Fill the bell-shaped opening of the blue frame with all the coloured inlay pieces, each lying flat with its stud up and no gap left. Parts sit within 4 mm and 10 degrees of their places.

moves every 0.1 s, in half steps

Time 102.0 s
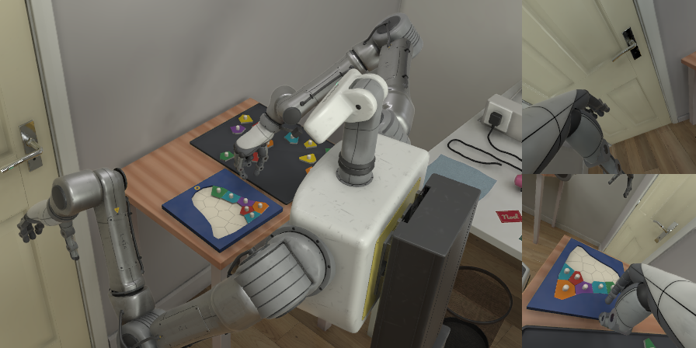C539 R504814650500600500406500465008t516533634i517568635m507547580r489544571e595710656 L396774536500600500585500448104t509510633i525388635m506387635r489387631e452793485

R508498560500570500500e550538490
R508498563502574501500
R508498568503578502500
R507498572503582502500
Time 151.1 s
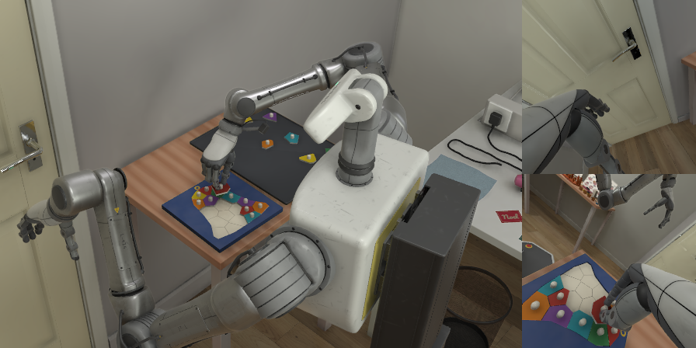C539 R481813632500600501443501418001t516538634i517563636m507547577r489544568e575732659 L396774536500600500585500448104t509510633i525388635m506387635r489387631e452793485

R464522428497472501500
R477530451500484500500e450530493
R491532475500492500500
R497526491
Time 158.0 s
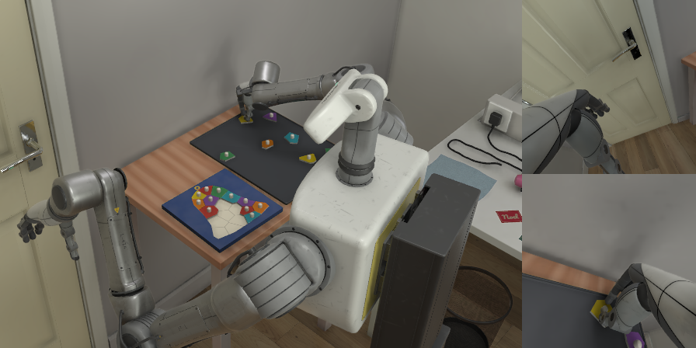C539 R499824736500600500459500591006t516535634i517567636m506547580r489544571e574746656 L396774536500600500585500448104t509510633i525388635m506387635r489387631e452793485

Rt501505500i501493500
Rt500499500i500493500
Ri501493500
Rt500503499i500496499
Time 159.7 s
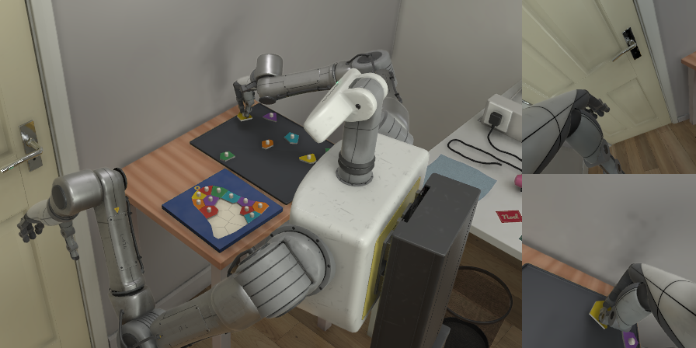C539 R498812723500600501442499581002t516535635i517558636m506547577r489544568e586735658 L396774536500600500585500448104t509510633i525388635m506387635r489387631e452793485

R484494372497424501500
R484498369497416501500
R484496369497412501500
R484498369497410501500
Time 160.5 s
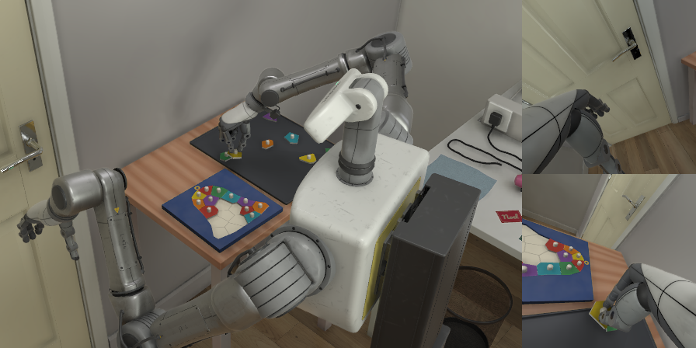C539 R491812671500600502403501475002t516535635i517558636m506547577r489544568e591723658 L396774536500600500585500448104t509510633i525388635m506387635r489387631e452793485

R482496368496410499500
R481496370498412499500e441530506
R481498372498416499500
R484504384498426499500
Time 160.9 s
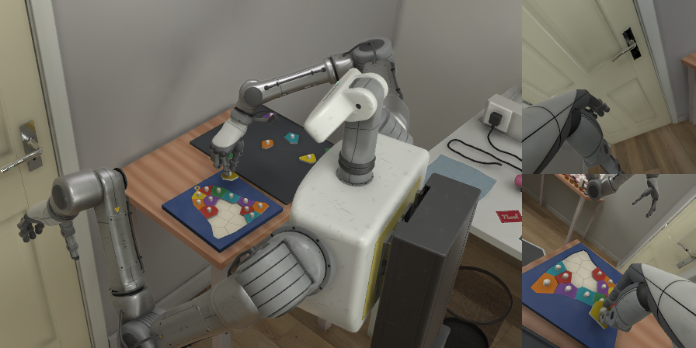C539 R487812645500600501435501424002t516535635i517558636m506547577r489544568e582728659 L396774536500600500585500448104t509510633i525388635m506387635r489387631e452793485

R487510397498440499500
R490522424498458499500
R494530448498474499500
R497532472498488499500
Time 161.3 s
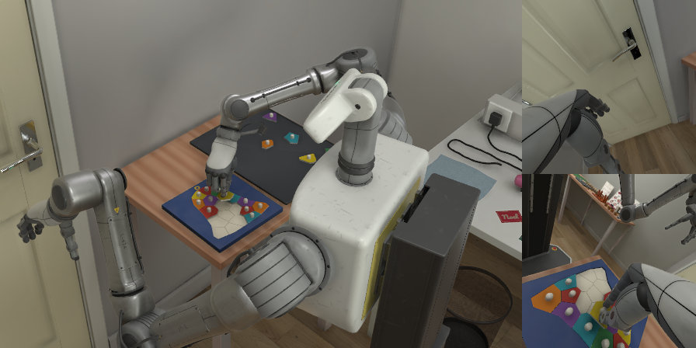C539 R485817629500600500463500407002t516535635i517558636m506547577r489544568e573735658 L396774536500600500585500448104t509510633i525388635m506387635r489387631e452793485

R499526490
R501514498
hold
hold
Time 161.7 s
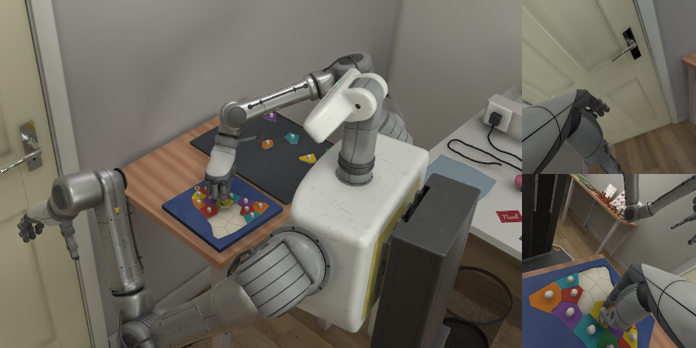C539 R485820628500600500465500406002t516535635i517558636m506547577r489544568e571738658 L396774536500600500585500448104t509510633i525388635m506387635r489387631e452793485

hold
R499498494
R499498494500502500500
R497498493500504500500
R499500494500504500500
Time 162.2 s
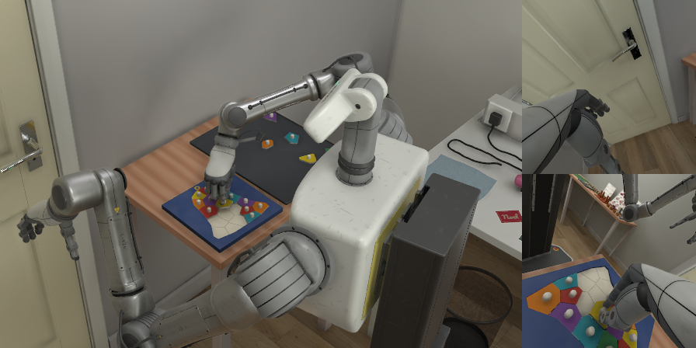C539 R485820628500600500463500407002t516535635i517558636m506547577r489544568e571738658 L396774536500600500585500448104t509510633i525388635m506387635r489387631e452793485

R501504496
R502506497
R499506497
R498504499
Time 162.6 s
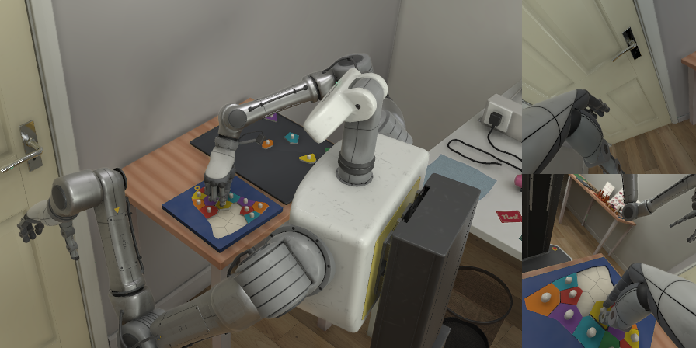C539 R484822627500600500463500407002t516535635i517558636m506547577r489544568e571739658 L396774536500600500585500448104t509510633i525388635m506387635r489387631e452793485

R497502501
R497500501
hold
hold
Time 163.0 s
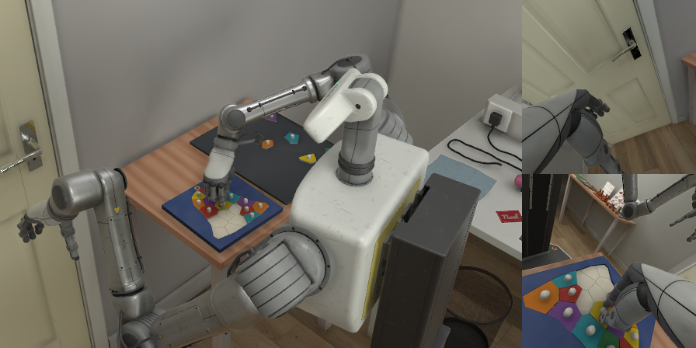C539 R484822628500600500463500407002t516535635i517558636m506547577r489544568e571739658 L396774536500600500585500448104t509510633i525388635m506387635r489387631e452793485

hold
Rt501503499
R501496498t500499500i500501500
Re494494501
hold
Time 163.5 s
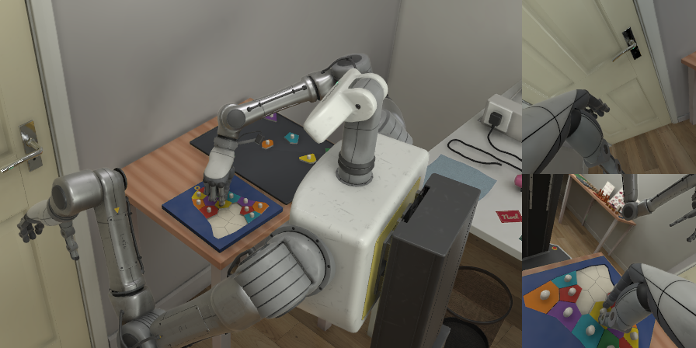C539 R484822628500600500463500407004t515532635i518557636m506547577r489544568e571739658 L396774536500600500585500448104t509510633i525388635m506387635r489387631e452793485

Rt500500499i499503501
R499494497i499504501
R499482497t500496499i499508500
R504470501502502501500t499494499i498513499m500500502r500500502
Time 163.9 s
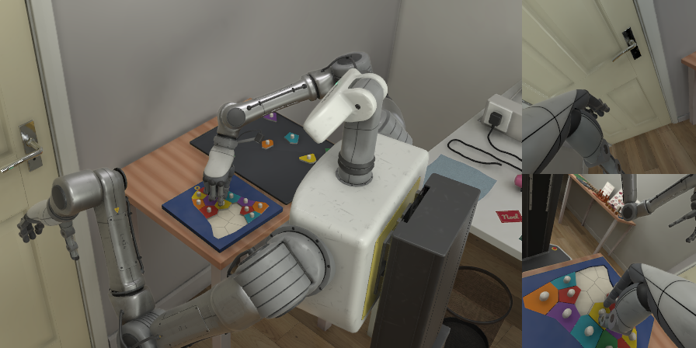C539 R484820628500600500463500407008t515530634i517562637m506547577r489544568e571738658 L396774536500600500585500448104t509510633i525388635m506387635r489387631e452793485

R523462513502504501500t500497500i499511499
R545464530500508500500t500501500i499505499m500500502r500500502
R571474552500516500500t501503500m500500501r500500502
R588486566500526500500t501504500i500499500m500500501
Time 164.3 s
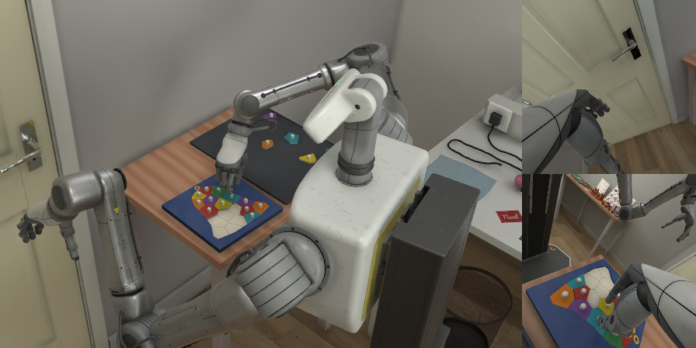C539 R494814636500600501455500411012t515530634i516569635m506547579r489543571e581731659 L396774536500600500585500448104t509510633i525388635m506387635r489387631e452793485

R602494575500534500500i500499500e590448490
R605496577498538499500
R604498579500540500500t500501500
R604500579500542500500
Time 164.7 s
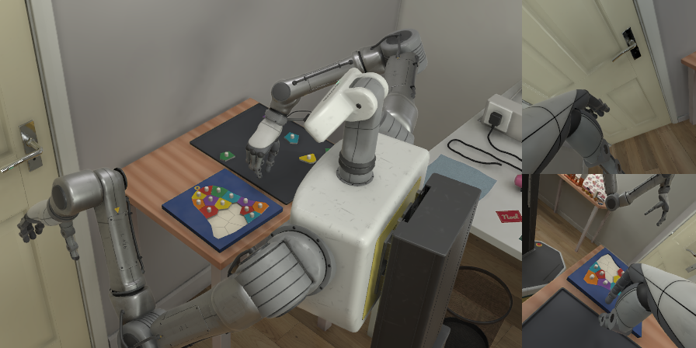C539 R516814653500600500432500427010t516532634i516569635m507547580r489544571e601719656 L396774536500600500585500448104t509510633i525388635m506387635r489387631e452793485

R604498579500542500500
R604498579500542500500
R605498577501542498500
R604498579501542498500
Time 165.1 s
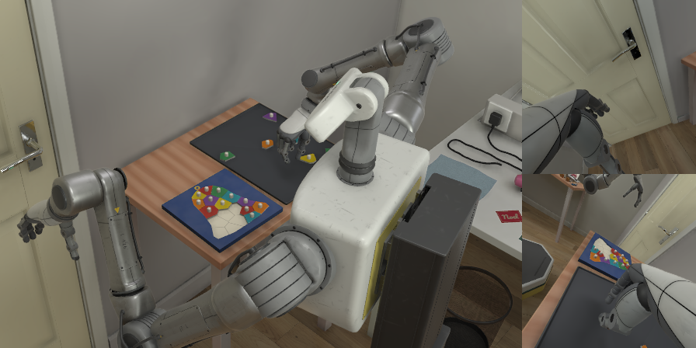C539 R537814669500600500413500451009t516532634i516569635m507547580r489544571e613709650 L396774536500600500585500448104t509510633i525388635m506387635r489387631e452793485

R604498579501542498500
R603498576500540500500
R593500569500536500500
R582504561500530500500
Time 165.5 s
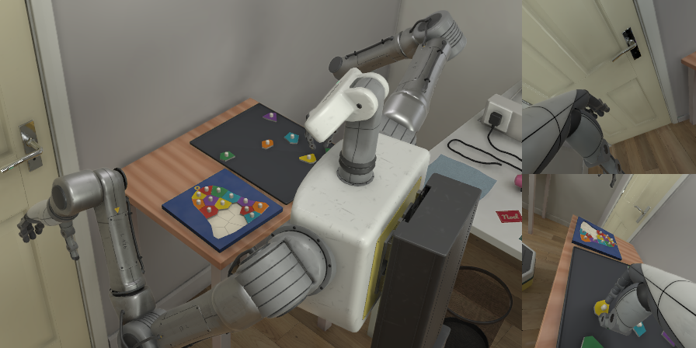C539 R557814685499600500403499476009t516532634i516569635m507547580r489544571e618702646 L396774536500600500585500448104t509510633i525388635m506387635r489387631e452793485

R566512549501522498500
R552518537501514498500
R533522519
R517522507500502500500
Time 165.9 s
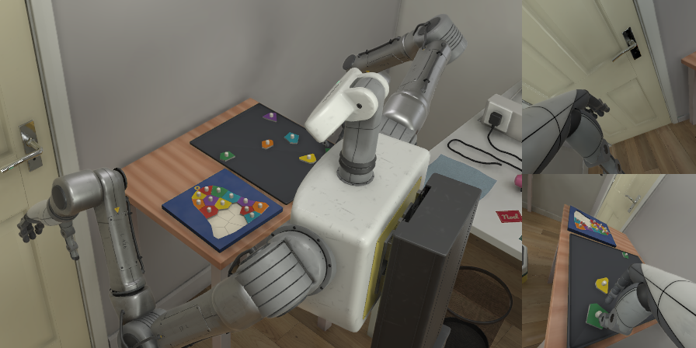C539 R567819692500600500401500485009t516532634i516569635m507547580r489544571e619705647 L396774536500600500585500448104t509510633i525388635m506387635r489387631e452793485

R506512502
R501502498
hold
hold
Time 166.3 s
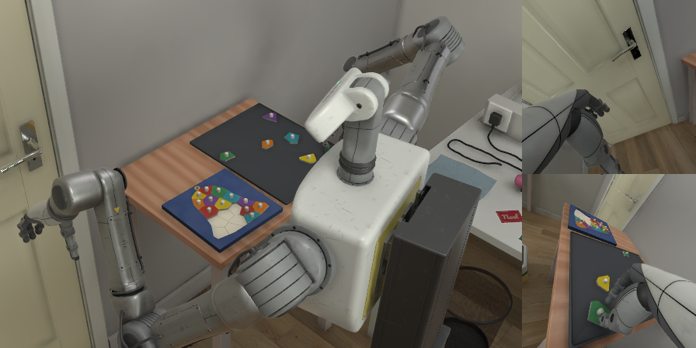C539 R567820692500600500401500485009t516532634i516569635m507547580r489544571e619707647 L396774536500600500585500448104t509510633i525388635m506387635r489387631e452793485

R499502497
R499506497
R499512497
R501514498
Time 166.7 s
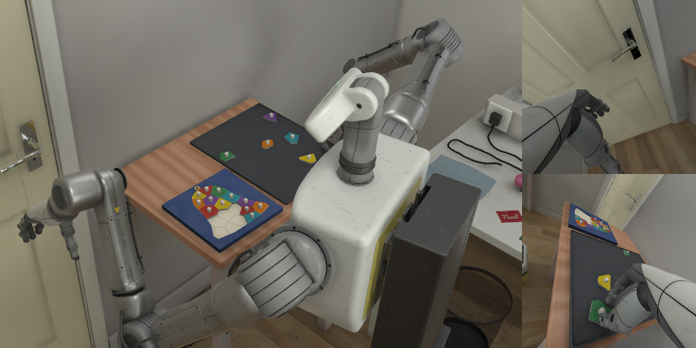C539 R567822692500600500401500485009t516532634i516569635m507547580r489544571e619708647 L396774536500600500585500448104t509510633i525388635m506387635r489387631e452793485

R502512497
R501508496
R501504496
hold
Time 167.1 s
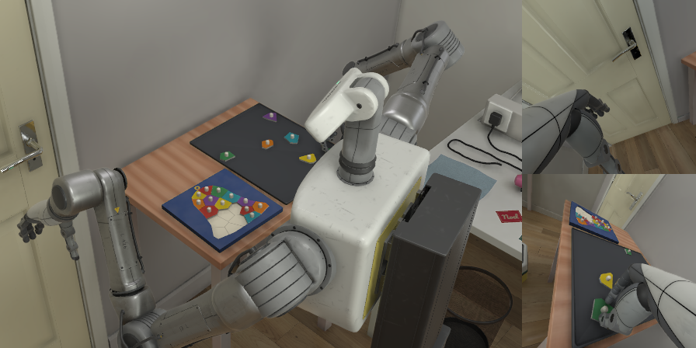C539 R567824692500600500401500485009t516532634i516569635m507547580r489544571e619710648 L396774536500600500585500448104t509510633i525388635m506387635r489387631e452793485

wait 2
Rt500503500i500497500
Rt501504500i501495500
Rt501504500
Rt501504500i501495500
Rt501504500i500495500
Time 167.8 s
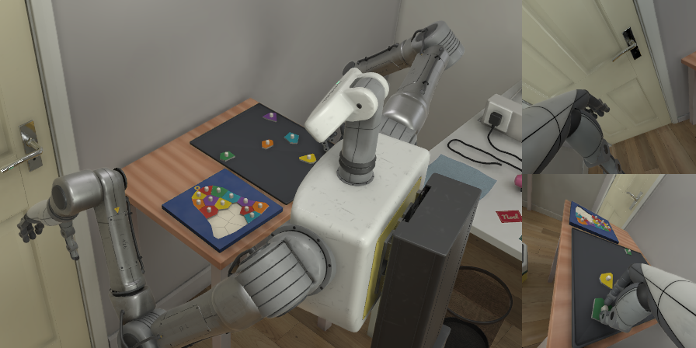C539 R567824692500600500401500485003t516537634i517564636m507547580r489544571e619710648 L396774536500600500585500448104t509510633i525388635m506387635r489387631e452793485

Rt501504500i500495500
Rt500502499i500498499m500500499r500500499
Rm500500498r500500498
R501492498r500500497
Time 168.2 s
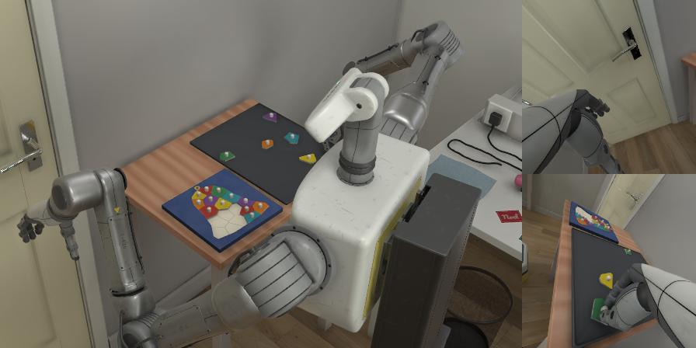C539 R567824692500600500401500485002t516537634i517562636m507547579r489544570e619710648 L396774536500600500585500448104t509510633i525388635m506387635r489387631e452793485

R501478498m500500498
R494460491
R484446477
R464448457
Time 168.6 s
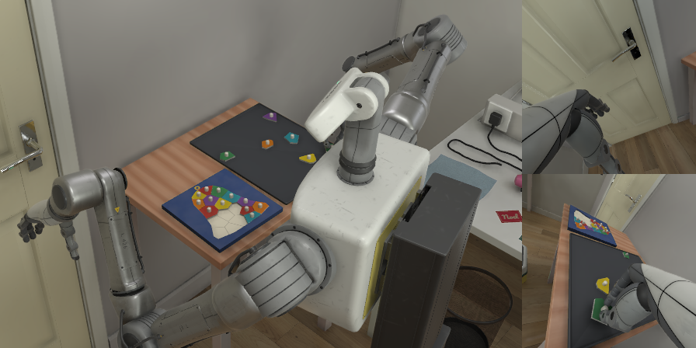C539 R565817691500600500401500485002t516537634i517562635m507548577r489544568e619704646 L396774536500600500585500448104t509510633i525388635m506387635r489387631e452793485

R442460435500498500500
R426476417
R417488409500496500500
R416496406
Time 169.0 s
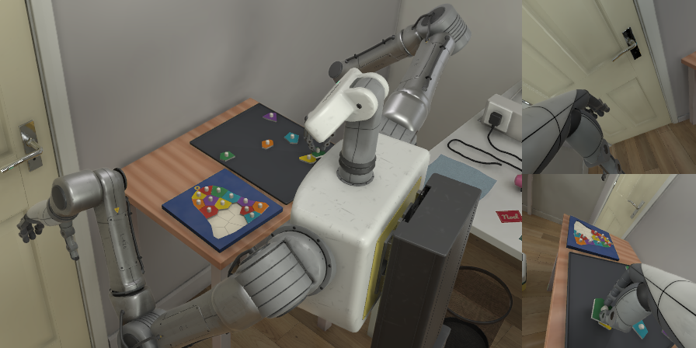C539 R551812676501600500401501484002t516537634i517562635m507548577r489544568e619697644 L396774536500600500585500448104t509510633i525388635m506387635r489387631e452793485

R419498408500496500500
R423498413
R428498421501498503500
R434498425501498503500
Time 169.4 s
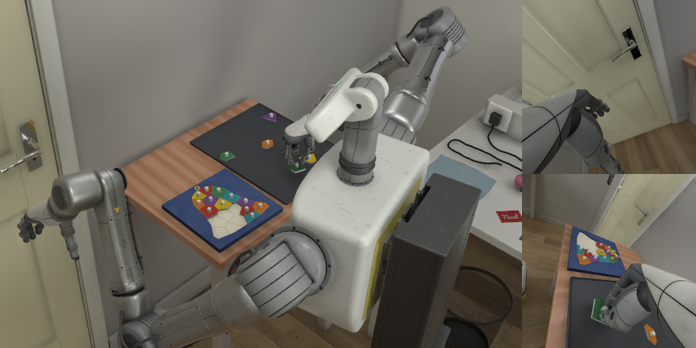C539 R535812658501600500402501481002t516537634i517562635m507548577r489544568e619700646 L396774536500600500585500448104t509510633i525388635m506387635r489387631e452793485

R432498421499496502500
R423498413499496502500
R418500407
R414500405502498501500
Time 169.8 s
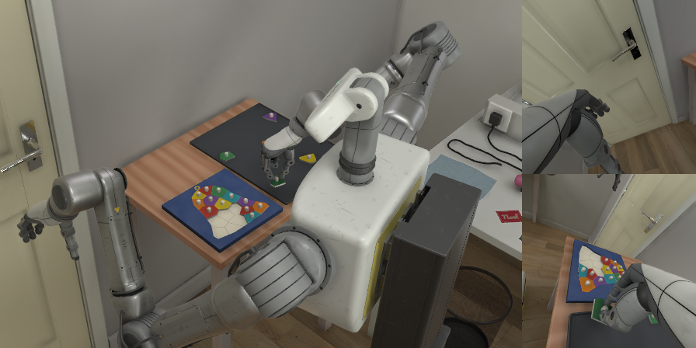C539 R520812641501600499402501479002t516537634i517562635m507548577r489544568e617713649 L396774536500600500585500448104t509510633i525388635m506387635r489387631e452793485

R414500405502496501500
R414498405501496503500
R414498405501496503500
R416498406
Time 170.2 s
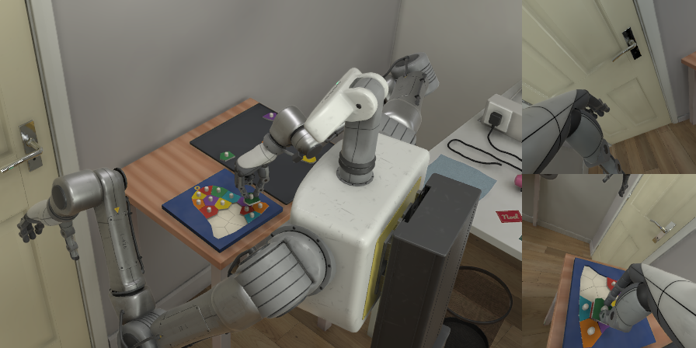C539 R502812622500600500403500476002t516537634i517562635m507548577r489544568e607737652 L396774536500600500585500448104t509510633i525388635m506387635r489387631e452793485

R420500411500496500500e407602503
R429506419e407586499
R442516435
R460528452
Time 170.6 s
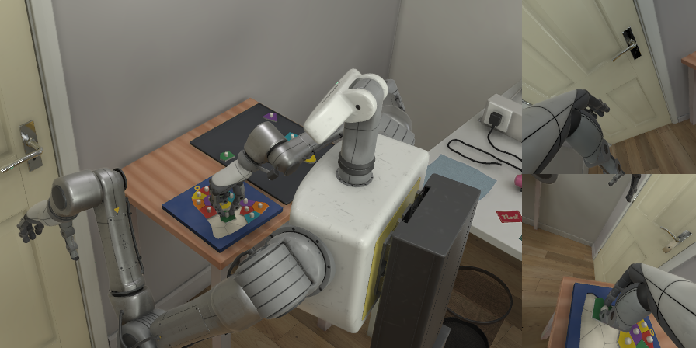C539 R487814605501600500403501475002t516537634i517562635m507548577r489544568e589756652 L396774536500600500585500448104t509510633i525388635m506387635r489387631e452793485

R477532470501498503500
R493530486
R501522496
R503510499500500500500t499502499m500500499
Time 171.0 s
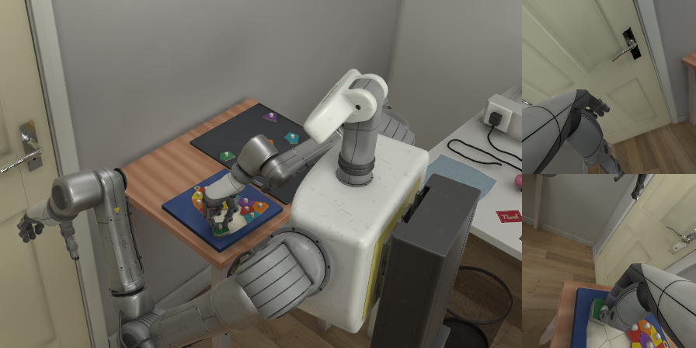C539 R484820601500600500404500474002t516537634i517562635m507548577r489544568e586764649 L396774536500600500585500448104t509510633i525388635m506387635r489387631e452793485

Rt499502499
Rt499502499
Rt499502500
Rt499502500
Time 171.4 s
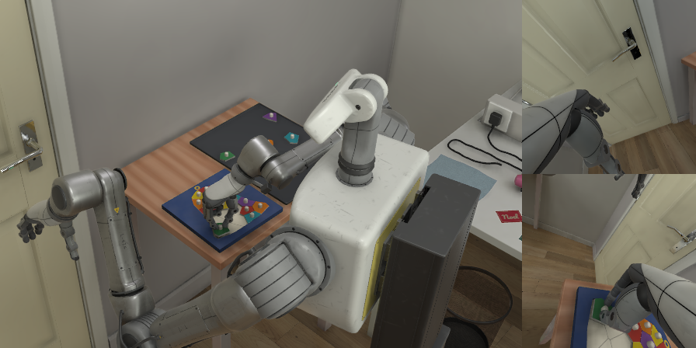C539 R484821602500600500404500474002t516537634i517562635m507548577r489544568e586764649 L396774536500600500585500448104t509510633i525388635m506387635r489387631e452793485

R499500497500498500500t499502500
R499504497t499503499i500498499
R499506497t499503499
R501506498t499503499
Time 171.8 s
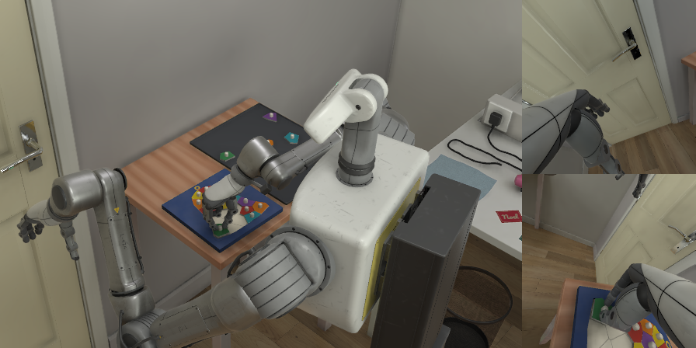C539 R483822602500600500404500473002t516537634i517562635m507548577r489544568e586764649 L396774536500600500585500448104t509510633i525388635m506387635r489387631e452793485

R501504496t499502500
R499504494t499502500
R500502493t499502500
Rt499503499
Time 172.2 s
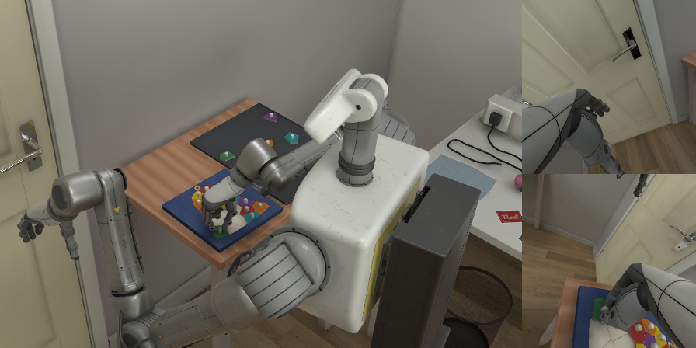C539 R483823601500600500404500473002t516537635i517562635m507548577r489544568e586765648 L396774536500600500585500448104t509510633i525388635m506387635r489387631e452793485

Rt499503499
Rt499502499
Rt499502499
Rt499503499
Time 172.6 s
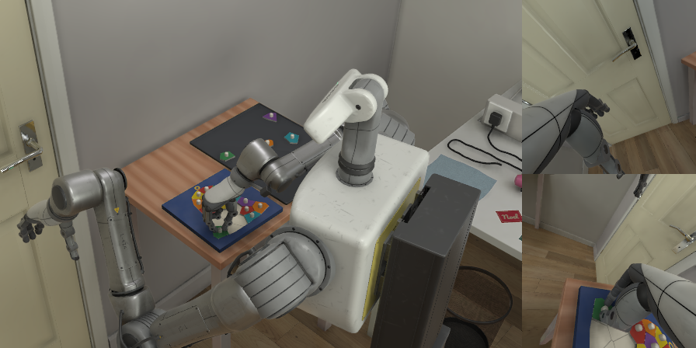C539 R483823601500600500404500473002t516537634i517562635m507548577r489544568e586765648 L396774536500600500585500448104t509510633i525388635m506387635r489387631e452793485

Rt499501500i500499500
Ri500501500
Rt500499500
R501496498i500501500
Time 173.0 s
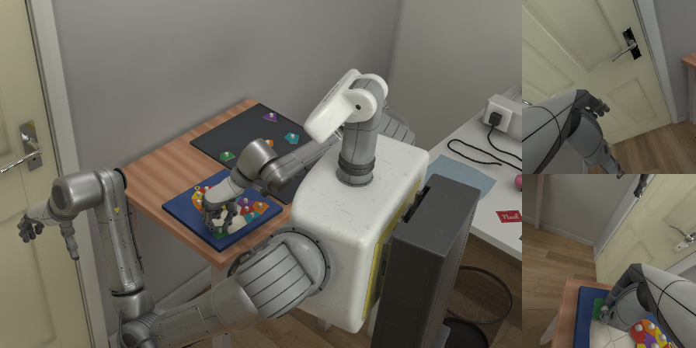C539 R483823601500600500404500473003t516536634i517563635m507548577r489544568e586765648 L396774536500600500585500448104t509510633i525388635m506387635r489387631e452793485

Rt500499500i500501500
Rt500498500i500502500
R499490497t499497500i499503500
R499476497i499504500m500500501r500500501
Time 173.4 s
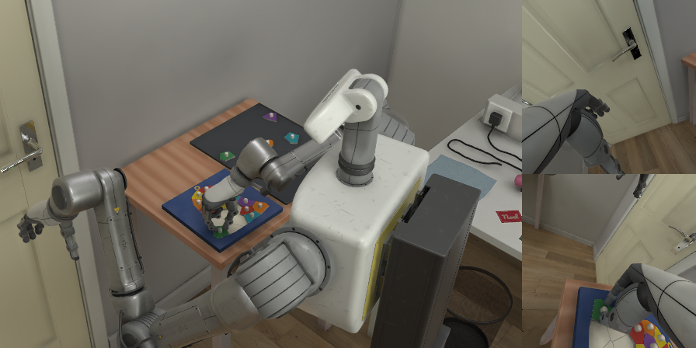C539 R483821601500600500404500473007t516534634i517565635m507548577r489544568e586765649 L396774536500600500585500448104t509510633i525388635m506387635r489387631e452793485

R507464512500502500500m500500502r500500502
R519460537500506500500r500500502
R535468564500512500500m500500502r500500502
R547480591500518500500i500501500m500499501
